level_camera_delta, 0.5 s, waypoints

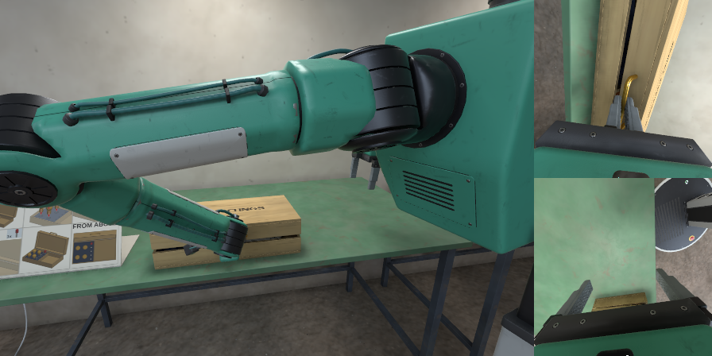R 313 283 852, -10 99 -1, 18 1 -98, 110. L -123 404 689, -17 52 84, -9 -85 51, 8. Base. Camera 494, -1 30 95, 100 2 0

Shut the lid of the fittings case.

R500500500500500500500 L501512498502500501499 B500500500
